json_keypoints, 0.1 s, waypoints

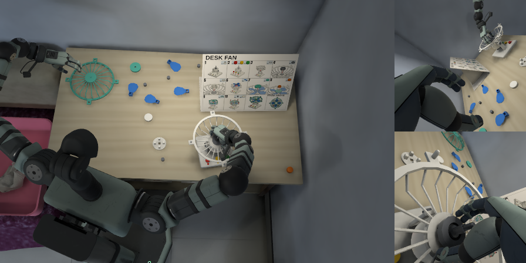R 486 -298 138, 1 3 -100, 52 85 3, 56, tips 13 5 104, 20 74 105, 5 73 105, -9 34 56. L 462 332 313, 14 -37 -92, -33 86 -39, 52, tips 12 -7 104, 20 -72 105, 5 -72 105, -8 -34 55. Base. Camera -70 -347 1580, 36 9 -93, 37 -93 5
{"right": {"points": [485.0, -301.7, 257.9, 465.7, -330.7, 137.0, 505.4, -266.1, 139.0], "thumb": [13.0, 4.8, 104.4], "index": [20.4, 73.6, 105.3], "middle": [5.5, 73.1, 105.0], "ring": [-8.7, 34.0, 55.7]}, "left": {"points": [445.1, 375.5, 423.2, 450.6, 362.6, 298.7, 474.4, 300.7, 327.0], "thumb": [12.2, -7.0, 104.0], "index": [19.7, -71.7, 105.2], "middle": [5.2, -71.8, 104.9], "ring": [-8.4, -34.0, 55.0]}, "base": [0.0, 0.0, 0.000]}

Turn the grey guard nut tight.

{"right": {"points": [485.7, -301.6, 257.7, 474.2, -333.8, 136.6, 495.2, -260.7, 139.0], "thumb": [13.0, 4.9, 104.4], "index": [20.4, 73.7, 105.3], "middle": [5.5, 73.2, 105.0], "ring": [-8.7, 34.1, 54.3]}, "left": {"points": [445.4, 376.5, 422.8, 450.8, 363.7, 298.2, 474.7, 301.7, 326.6], "thumb": [12.3, -7.2, 104.0], "index": [19.6, -71.0, 105.2], "middle": [5.2, -71.4, 104.9], "ring": [-8.4, -34.5, 53.6]}, "base": [0.1, -0.1, 0.000]}
